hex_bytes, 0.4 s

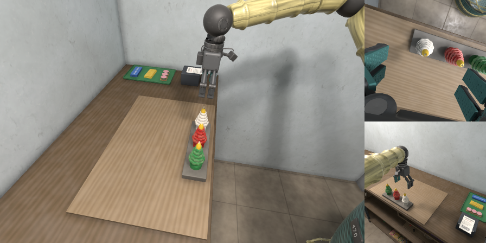R 111 374 650, -1 100 0, -16 0 -99, 112. Camera 607, 3 64 77, 100 -5 0

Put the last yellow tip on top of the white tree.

8007F6784800800800010
